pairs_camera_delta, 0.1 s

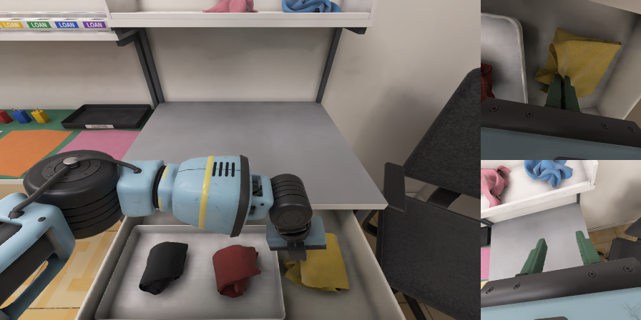R 231 -337 299, 0 5 100, 100 1 0, 50. L 140 223 465, 29 74 61, 95 -15 -27, 4. Base. Head 0 42. Camera 523, 0 -74 -67

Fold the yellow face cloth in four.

R: position x=+0 y=+0 z=+0 | L: position x=+0 y=-6 z=+7 grip=+3 | base forward=-9 left=+0 turn_left=+0.0
